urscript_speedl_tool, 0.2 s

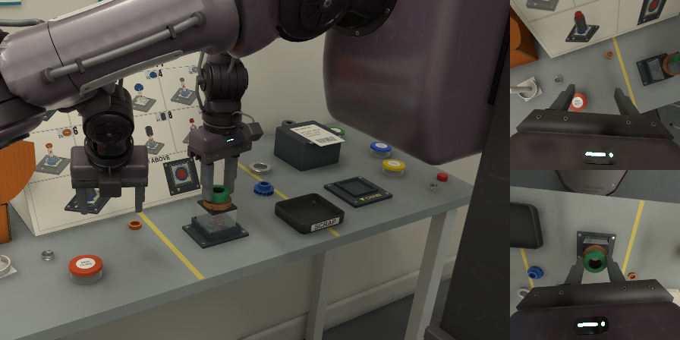R -30 504 985, 0 100 0, -72 0 -69, 41. L -198 483 867, -9 90 42, 98 0 21, 75. Base. Camera 594, 3 42 91, 100 -7 0

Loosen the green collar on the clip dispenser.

speedl(in_tool([-0.002, 0.002, 0.000, 0.00, -0.01, -2.04]), a=5) # right
rq_move(195) # right
speedl(in_tool([0.000, 0.000, 0.000, 0.00, 0.00, 0.00]), a=5) # left
rq_move(81) # left
set_base([0.000, 0.000, 0.00])
